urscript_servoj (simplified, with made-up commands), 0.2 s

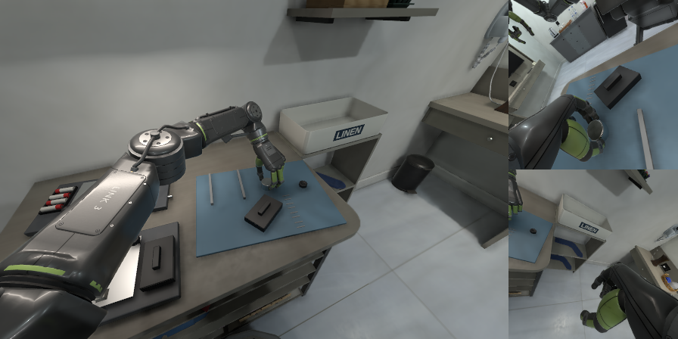R joints 135 90 -93 122 93 -94 32, 352 -385 235, -1 0 -100, 100 0 -1, 28, tips 15 17 124, 15 77 125, 6 43 74, -10 40 66, -21 39 60. L joints 91 9 -100 38 135 -91 -99, 549 49 32, 0 0 -100, 59 80 0, 33, tips 15 -20 124, 24 -68 125, 7 -70 125, -10 -40 65, -21 -39 59. Torso joints 290. Base. Head 10 41. Camera 105 13 468, 75 14 -65, 18 -98 0
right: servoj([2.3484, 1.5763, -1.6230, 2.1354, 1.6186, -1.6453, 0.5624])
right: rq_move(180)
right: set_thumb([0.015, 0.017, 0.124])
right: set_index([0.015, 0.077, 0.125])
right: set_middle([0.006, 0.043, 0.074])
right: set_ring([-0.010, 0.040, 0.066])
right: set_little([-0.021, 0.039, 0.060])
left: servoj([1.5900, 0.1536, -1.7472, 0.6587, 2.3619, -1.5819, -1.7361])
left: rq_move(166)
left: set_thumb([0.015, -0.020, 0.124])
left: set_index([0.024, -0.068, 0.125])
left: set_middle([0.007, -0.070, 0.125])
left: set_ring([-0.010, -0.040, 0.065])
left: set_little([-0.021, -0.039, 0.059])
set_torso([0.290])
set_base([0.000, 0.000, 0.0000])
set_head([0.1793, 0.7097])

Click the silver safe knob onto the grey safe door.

right: rq_move(179)
right: set_thumb([0.015, 0.017, 0.125])
left: servoj([1.5960, 0.1555, -1.7437, 0.6628, 2.3619, -1.5861, -1.7303])
left: rq_move(208)
left: set_thumb([0.016, -0.033, 0.122])
left: set_index([0.023, -0.061, 0.124])
left: set_middle([0.006, -0.066, 0.124])
left: set_ring([-0.010, -0.040, 0.063])
left: set_little([-0.020, -0.039, 0.056])
set_base([0.000, 0.000, -0.0001])
